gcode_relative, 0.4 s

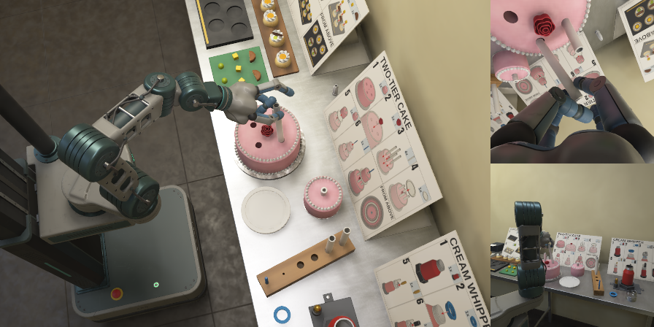R 605 34 1045, 76 -2 -65, 63 25 73, 14, tips 0 28 121, 16 0 161, 0 62 157, -16 0 161. Base. Camera 471 -631 2286, 2 40 -92, 97 -21 -7

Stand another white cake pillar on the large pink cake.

G91 G1 X-0.7 Y3.8 Z-3.2 A0.4 B0.1 C0.0 S14.2
